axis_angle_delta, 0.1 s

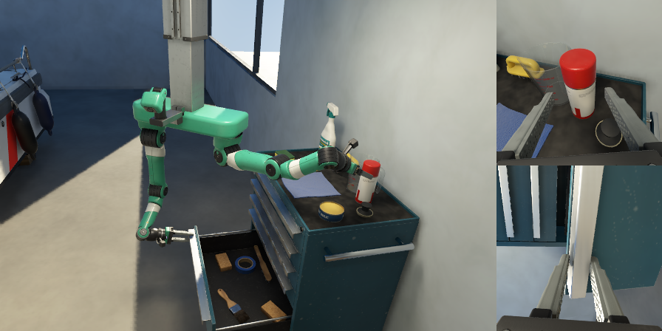R 26 15 177, -59 77 -23, 14 -19 -97, 29. L 20 764 749, -77 43 -47, 49 87 0, 75. Base. Camera 1253 784 1325, -83 -32 -45, -38 92 6

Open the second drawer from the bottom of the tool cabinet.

right position: 1.4 -1.5 0.0; rotation: -0.77 -0.59 -0.25 1.5; gripper: 1.4
left position: 0.1 0.0 0.0; rotation: 0.64 0.05 -0.76 0.1
base: 0.0 0.0 0.0
